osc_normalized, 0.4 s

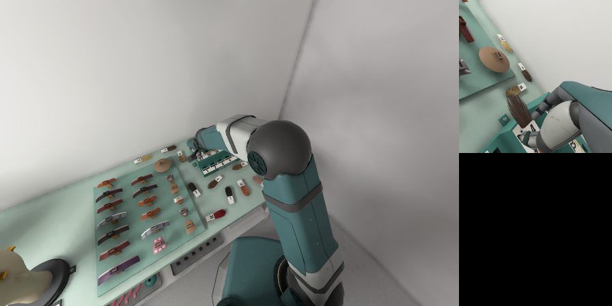R 457 463 114, 9 -5 -100, 56 83 1, 11, tips 15 29 124, 15 67 125, 6 43 71. Base. Head 13 50. Camera 15 191 715, 63 15 -77, 23 -97 0

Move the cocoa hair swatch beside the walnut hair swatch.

[-0.443, -0.287, -0.224, -0.001, -0.008, 0.072, 0.83, 0.000, 0.000, 0.000, 0.000, 0.000, 0.000, 0.000, 0.000, 0.000, 0.000, 0.000, 0.000, 0.000, 0.000]
